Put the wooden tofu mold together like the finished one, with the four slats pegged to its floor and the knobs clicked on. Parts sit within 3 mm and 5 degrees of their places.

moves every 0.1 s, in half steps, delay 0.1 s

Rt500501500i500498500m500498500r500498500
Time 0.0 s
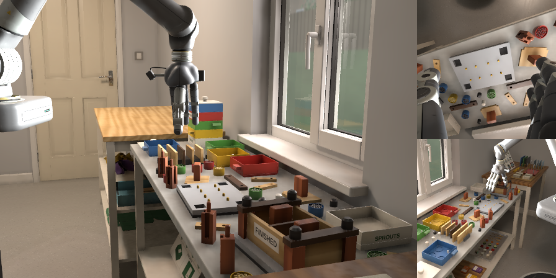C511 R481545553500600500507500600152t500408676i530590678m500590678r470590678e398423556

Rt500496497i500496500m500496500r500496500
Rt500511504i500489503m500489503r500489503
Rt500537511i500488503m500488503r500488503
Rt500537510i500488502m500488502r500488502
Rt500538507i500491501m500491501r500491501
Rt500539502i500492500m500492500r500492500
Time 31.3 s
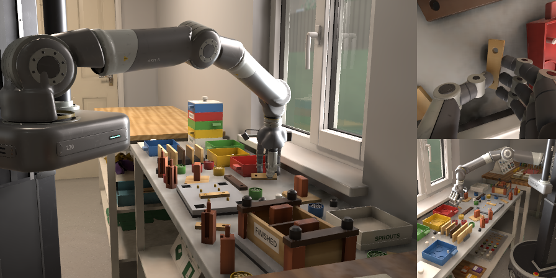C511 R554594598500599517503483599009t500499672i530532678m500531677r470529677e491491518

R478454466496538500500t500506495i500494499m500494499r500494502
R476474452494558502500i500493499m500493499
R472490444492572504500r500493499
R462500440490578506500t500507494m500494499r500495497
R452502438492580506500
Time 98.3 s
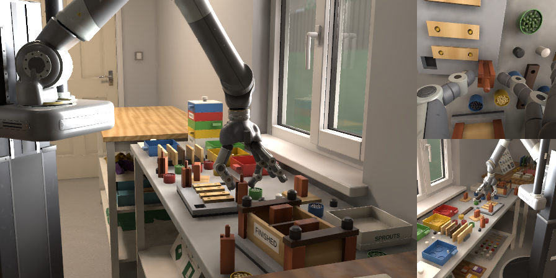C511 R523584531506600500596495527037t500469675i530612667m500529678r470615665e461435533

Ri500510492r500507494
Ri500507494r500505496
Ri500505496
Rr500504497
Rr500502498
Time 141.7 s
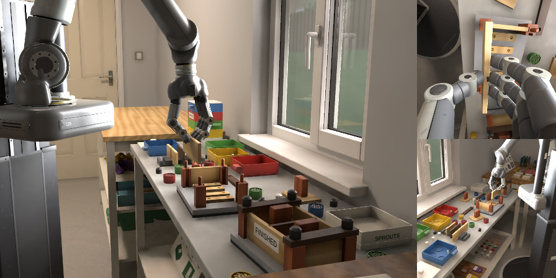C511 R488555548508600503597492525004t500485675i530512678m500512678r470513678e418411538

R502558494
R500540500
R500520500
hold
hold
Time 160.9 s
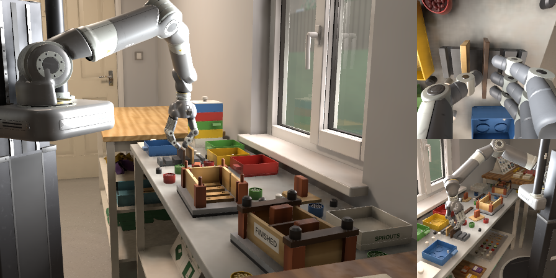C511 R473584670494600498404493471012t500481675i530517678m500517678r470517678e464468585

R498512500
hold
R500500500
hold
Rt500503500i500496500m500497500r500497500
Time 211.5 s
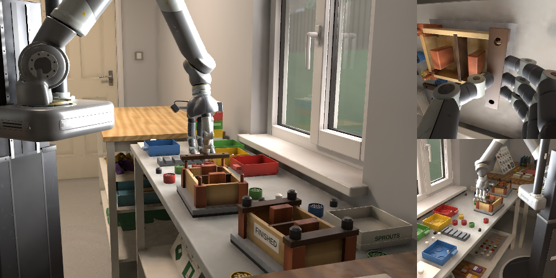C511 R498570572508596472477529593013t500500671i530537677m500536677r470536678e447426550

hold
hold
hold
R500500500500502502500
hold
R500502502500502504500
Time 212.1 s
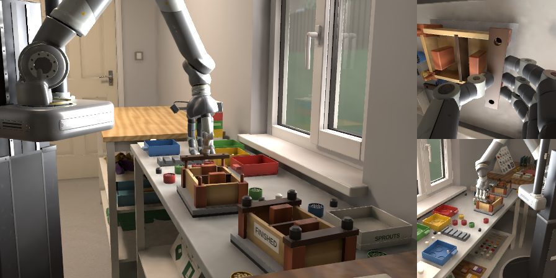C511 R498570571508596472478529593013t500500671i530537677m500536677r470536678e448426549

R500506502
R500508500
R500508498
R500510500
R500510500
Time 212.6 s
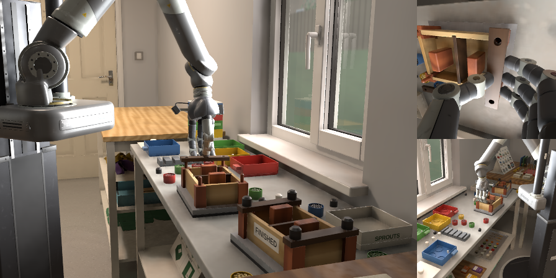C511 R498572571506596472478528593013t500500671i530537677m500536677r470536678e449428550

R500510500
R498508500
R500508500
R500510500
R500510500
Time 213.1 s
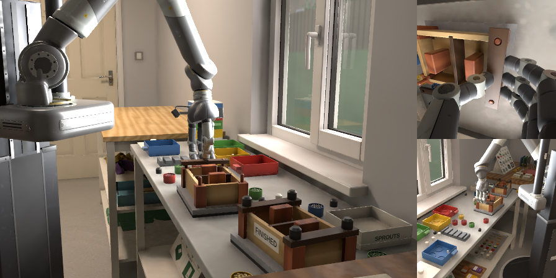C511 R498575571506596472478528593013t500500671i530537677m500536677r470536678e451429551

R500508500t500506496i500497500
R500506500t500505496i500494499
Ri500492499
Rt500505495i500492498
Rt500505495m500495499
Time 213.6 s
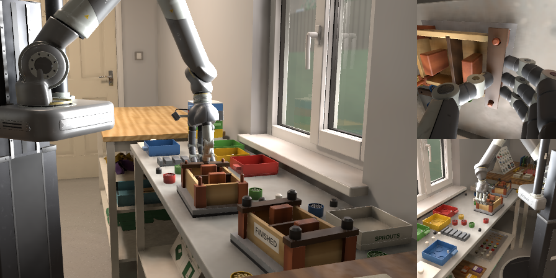C511 R498577572506596472478528593013t500499671i530535677m500535677r470536678e452430551

Rt500505495m500493498r500497500
Rt500501500i500511500m500510500r500508500
Ri500512501r500510500
Rt500501501i500513501m500512501r500510500
Ri500503501m500504501r500502500
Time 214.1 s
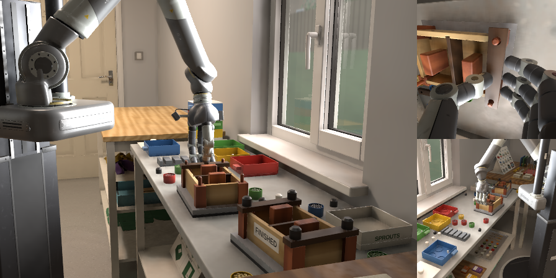C511 R498577572506596472478528593019t500499670i530541677m500540677r470540678e452430551

Ri500497500m500498500r500497500
Ri500495500m500496500
Rr500497500
Rm500498500
hold
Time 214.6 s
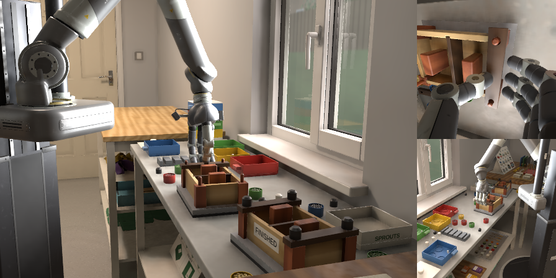C511 R498577572506596472478528593019t500499671i530541678m500541677r470540678e452430551

Rr500499500
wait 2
R500500494
R502500490
Ri500499500
R500496498
R500484500
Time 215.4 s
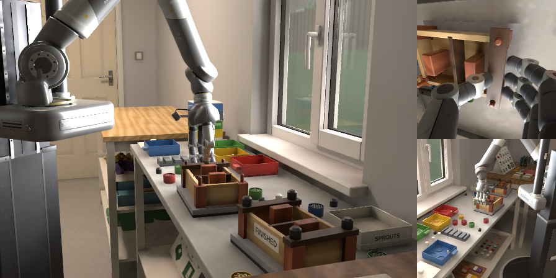C511 R499577570506596472478528593019t500499671i530541678m500541677r470540678e452430551

R500472498
R500462498
R498460500
R498472502r500501500
hold
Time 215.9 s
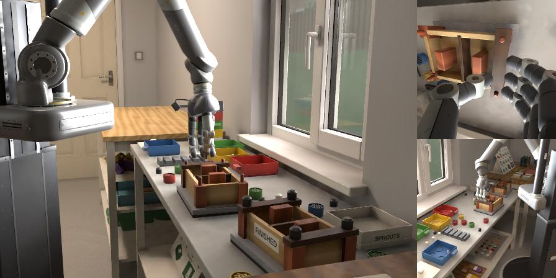C511 R498568570506596473478528593019t500499671i530541678m500541677r470540678e447426548

R502500500500500500500m500499501
hold
Rt500499500
Rt500488506i500507502m500507502r500507502
Rt500458514i500519504m500520504r500523505
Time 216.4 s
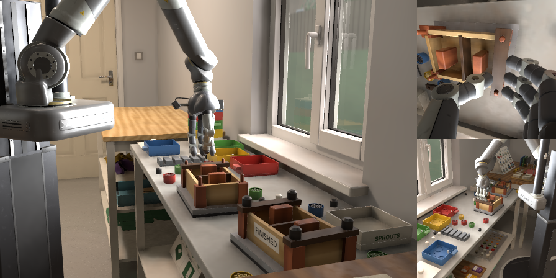C511 R499568570506596472478528593019t500498671i530541678m500541678r470541678e447426548

Rt500429510i500537502m500537502r500539502
Rt500423499i500537499m500537498r500539498
Rt500444493r500523497
Rt500469492i500516497m500516497r500513497
hold
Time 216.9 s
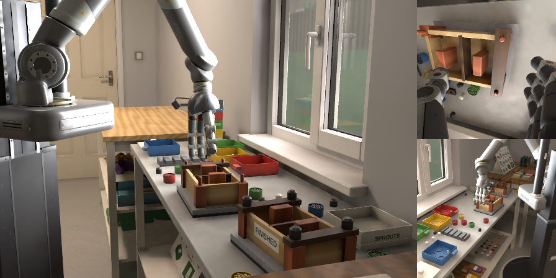C511 R499568570506596472478528593145t500416680i530584680m500584679r470586680e447426548

Rm500504499
R500496498
R502478496t500498499
R508460492
R524462478504500500500
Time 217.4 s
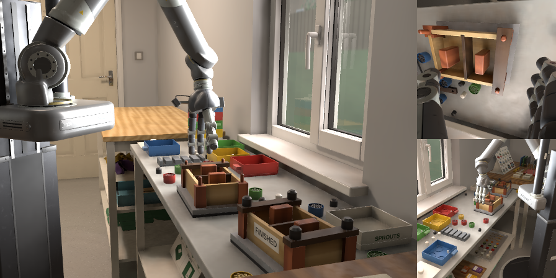C511 R499565570506596472478528593152t500408676i530591678m500590678r470590678e445425547

R544474464506498502500
R558496452508498502500
R564516448508500502500
R564524446508498502500
R564524446508498502500
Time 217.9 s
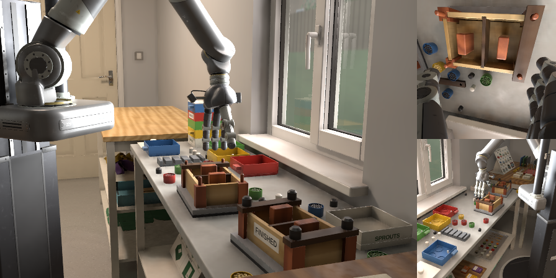C511 R513562559504598479476522595152t500408676i530591678m500590678r470590678e448425539

R564524446510498500500
R564524446510498500500
R564524446508498500500
R564524446508498500500
R562522446508500500500
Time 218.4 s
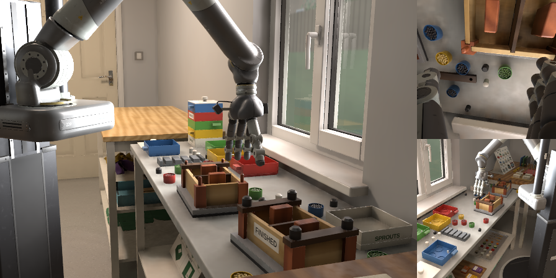C511 R531569544503599487474513596152t500408676i530591678m500590678r470590678e459433528

R562522446508500502500
R562522446508498502500
R564522446508498500500
R562520448510498500500
R558524452510498500500
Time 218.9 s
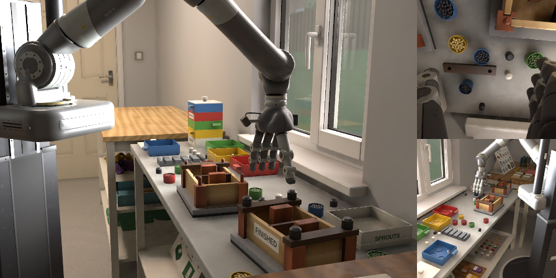C511 R548575530501600495473505596152t500407676i530591678m500590678r470590678e469446517

R552542456508498500500
R542556464504500500500
R526556478502500500500
R510546490
R502526496
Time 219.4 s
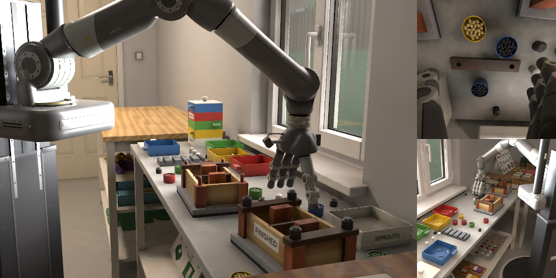C511 R559587521499600500472499596152t500407676i530591678m500590678r470590678e478463509

hold
hold
hold
hold
R498514500
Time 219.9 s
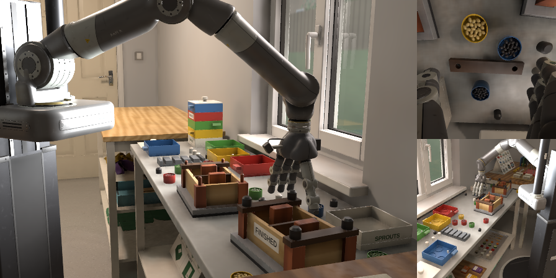C511 R559590520500600500472500596152t500407676i530591678m500590678r470590678e479465509

R498528500
R498536500
R500536500
R500530500
R500520500
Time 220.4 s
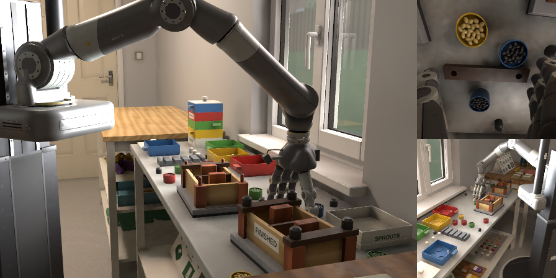C511 R559598520500600500472500596152t500407676i530591678m500590678r470590678e480469509

R498512502
hold
hold
R500502500t500505500i500495500m500495500r500496500
R500504500
Rt500505500i500495500m500495500r500496500
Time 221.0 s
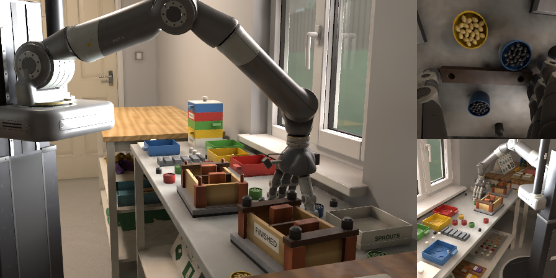C511 R559600520500600500472500596152t500408676i530590678m500589678r470589678e481471509

Rt500499500i500495500m500501500r500495500
Ri500495500r500495500
Rt500504501i500499500m500497501r500500501
Rt500509503i500498502m500493502r500498502
Rt500514504i500495502m500491502r500496502
R498502500t500514504i500493502m500491502r500493502
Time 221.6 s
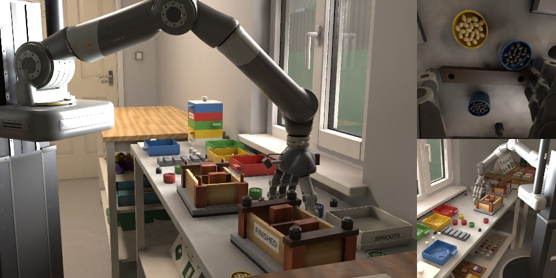C511 R559600520500600500472500596152t500411676i530585678m500587678r470585679e481471509

R498492500
R498476500m500488503
R498450500m500486504
R494430502500504500500m500484504
R478422504500518500500
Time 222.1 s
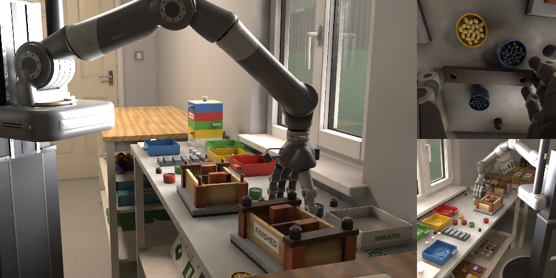C511 R559594520500600500472500596151t500415677i530578680m500589676r470579680e479467509

R458428506500538500500
R436440508500562500500
R420452512500582500500
R410456514498588500500
R406456514498590500500
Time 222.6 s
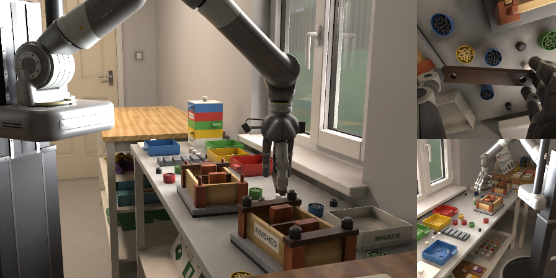C511 R545577522501600500517500599151t500415677i530578680m500589676r470579680e468446512

R404456514500590502500
R406458512500588502500t500509502i500499500m500483505r500499500
R414464512500588502500
R422474510500584502500
R436500508500560502500
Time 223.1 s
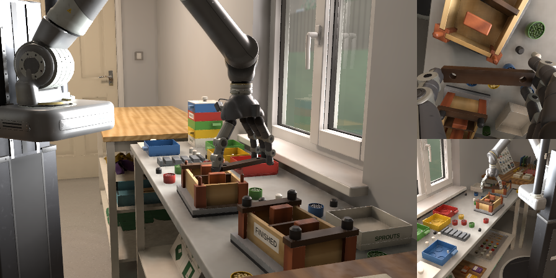C511 R520565526501600498586500552151t500414677i530577680m500588676r470578681e450426523

R454526506500534502500
R474538504
R490536502500502502500
R498520502
R502506500
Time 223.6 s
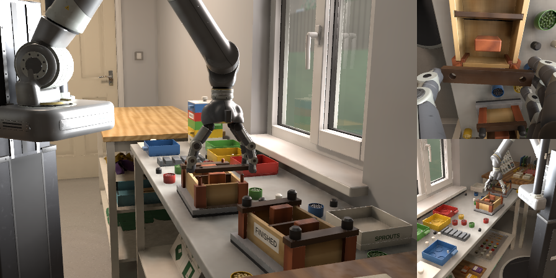C511 R509571527500600498597501523151t500414676i530577680m500588677r470578681e448424527

hold
R500500500
hold
R496500500498500500500
R494502498
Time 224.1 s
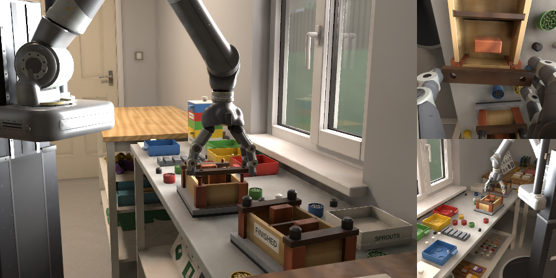C511 R509572527500600498597501523151t500414676i530577680m500588677r470578681e448425527

R496506500498498498500
R498508500
R500510500
R500510498
R500510498
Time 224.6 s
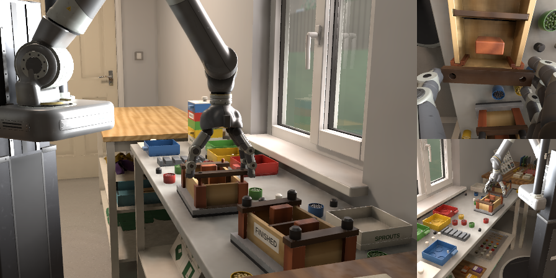C511 R508574527501600496597500524151t500414676i530577680m500588677r470578681e449425527

R500510500
R500510500
R500510500t500509502m500482505
R500510500
R500510500
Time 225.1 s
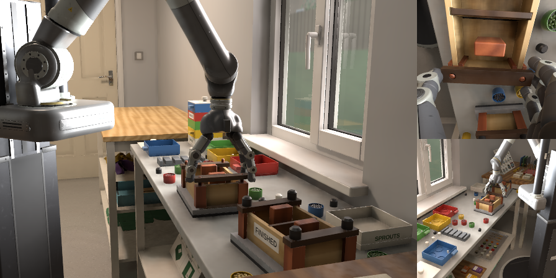C511 R509577527501600496597500524151t500413676i530577680m500588677r470578681e451427527

R500510500
R498510500
hold
hold
R500500500
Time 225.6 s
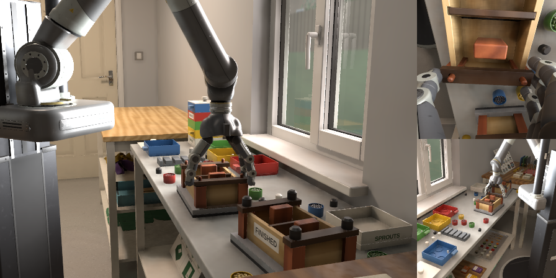C511 R508579527500600496597500524151t500413676i530577680m500587677r470578681e453428528

hold
Rt500507503m500488504
Rt500502501m500496501
Rt500499500i500501500m500501500r500501500
Rt500498500i500503500m500502500r500503500
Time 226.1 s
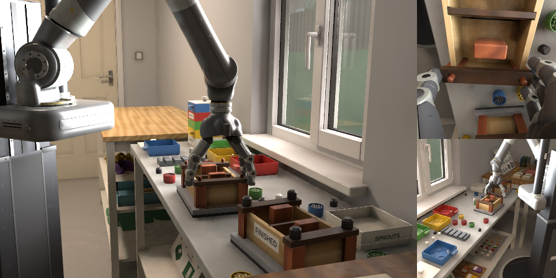C511 R508579527501600496597500524152t500412676i530577680m500588677r470578681e453428528

Rt500497500i500504500m500503500r500504500
Rt500496500i500505500m500504500r500504500
Rt500496500i500508500m500502501r500506499
Rt500498500i500507499m500499501r500506498
Ri500505498r500506498
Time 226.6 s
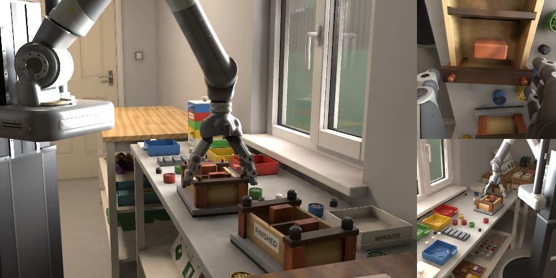C511 R508579527501600496597500524152t500406675i530587680m500593677r470585680e453428528

Ri500502499m500498501
R500496500i500502499
R500478500
R500458500t500501500r500501500
R498448500
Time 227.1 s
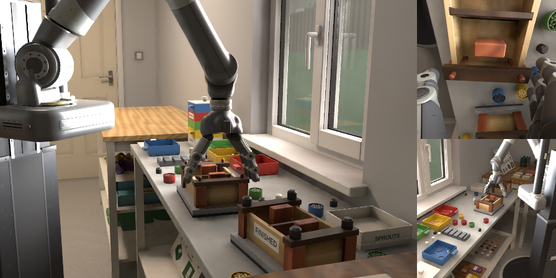C511 R509576527501600496597500524152t500407675i530590678m500591678r470590678e451427527

R500454500
R500474500
hold
R500500498
hold
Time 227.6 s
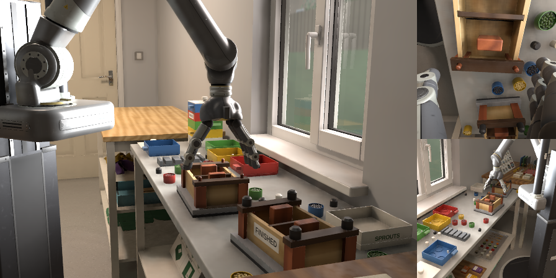C511 R508568527501600496597500524152t500408675i530590678m500591678r470590678e445422527

Ri500501500
Ri500506498r500506497
Ri500516492r500517491
Ri500522487r500521489
Ri500520488r500522487
Ri500516489r500518487
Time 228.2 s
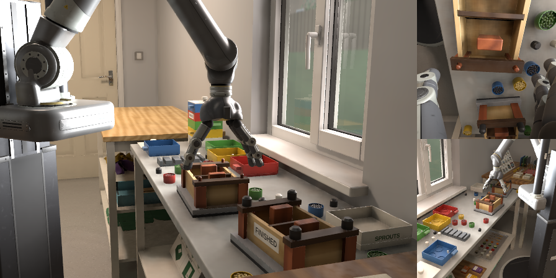C511 R508568527501600496597500524152t500408675i530604671m500591678r470605671e445423527

Ri500511491r500513490
Ri500509493
hold
R504500502500504500500t500505500m500496500
R518498510500514500500t500513500m500488500
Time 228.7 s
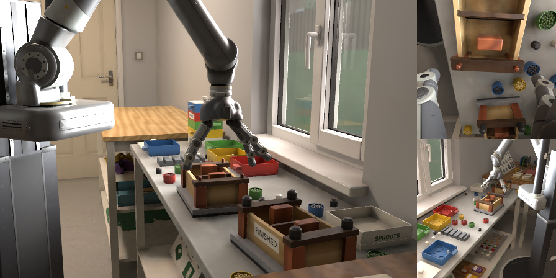C511 R508568527501600496597500524152t500408675i530625657m500591678r470624657e445423527

R536498520502528500500t500512500m500488500
R560498532502546500500t500510500m500489500
R580496542502564498500t500508500m500489500e544532542
R594496550502574498500t500507500m500489500
R596500550504574498500t500506500m500489500
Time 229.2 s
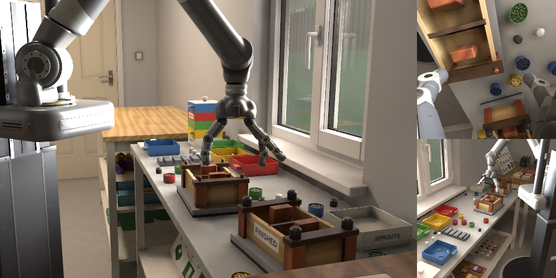C511 R521567534500600498599500489128t500423676i530625657m500574679r470625657e452427533

R580520538502560496500t500506500m500489500
R558540524502542496500t500507500m500489500
R532548514502520496500t500508500m500489500
R512542504500506498500t500509500m500489500
R500524500500500498500t500509500m500489500
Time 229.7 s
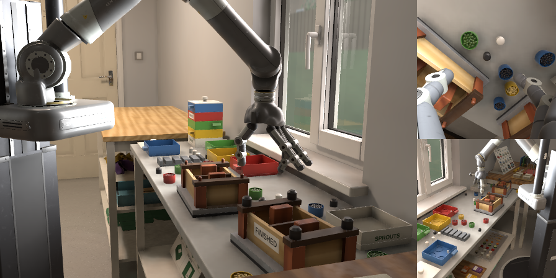C511 R540574543500600500582500443101t500432676i530625657m500556678r470625657e465440542

R498508500t500509500m500488500
Rt500509500m500488500
Rt500509500m500488500
Rt500509499m500487499
Rt500510499m500488499
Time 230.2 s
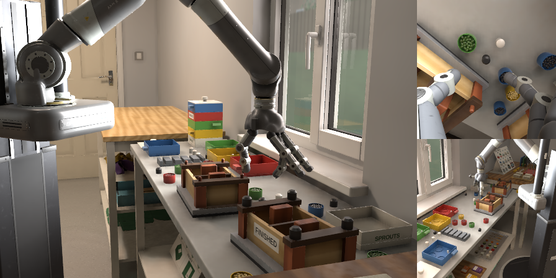C511 R540577543501600500582499443071t500444676i530625657m500539679r470625657e466442542

Rt500511500m500494500
Rt500512500m500495500
Rt500512500
Rt500512500m500498500
Rt500508500
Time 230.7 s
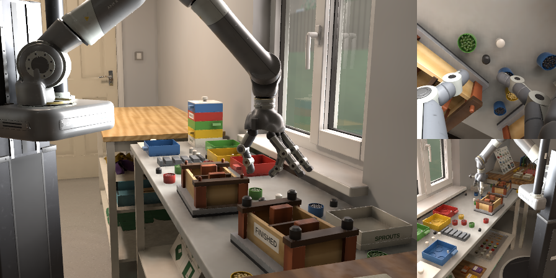C511 R540577543501600500582499443044t500460676i530625657m500527678r470625657e466442542

Rt500507498i500498502m500487496r500498501
Rt500502500i500499500m500500501r500500499
Rt500506499i500499500m500494499r500499500
Rt500515496i500497502m500484494r500496503
Rt500502501i500503497m500504501r500501500
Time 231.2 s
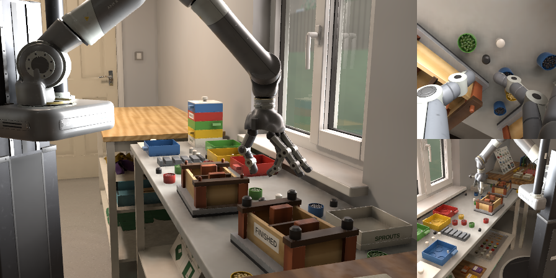C511 R540577543501600500582499443030t500469675i530621660m500522677r470623657e466442542

Ri500506495
Rt500495502r500503498
Ri500505496m500506501
Ri500503497
hold
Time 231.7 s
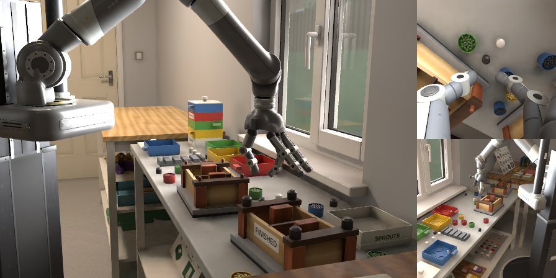C511 R540577543501600500582499443030t500472676i530623658m500525678r470625657e466442542

Ri500501499
R500508500
R500528500
R502546500
R502558500
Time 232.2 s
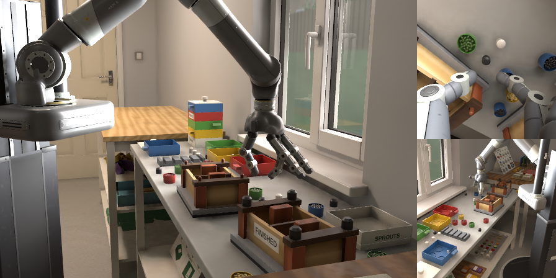C511 R540580543501600499582499443032t500472676i530625657m500527678r470625657e467443542

R500562500
R500562500
R500554498
R498540498
R500522500
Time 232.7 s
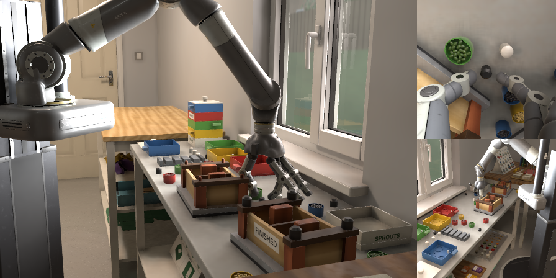C511 R540596543500600499582499443032t500472676i530625657m500527678r470625657e474453542

R500508500
R500502500
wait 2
Rt500504500m500495500
hold
Rt500504500m500495500
